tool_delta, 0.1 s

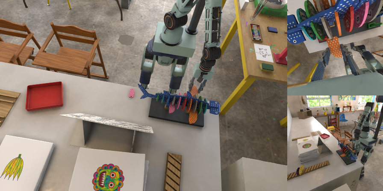R 388 970 698, 0 100 -5, -99 1 17, 41. Base. Camera 1100, 7 83 55, 100 -9 0

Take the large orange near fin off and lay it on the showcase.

R478506497500500500489 B500500500
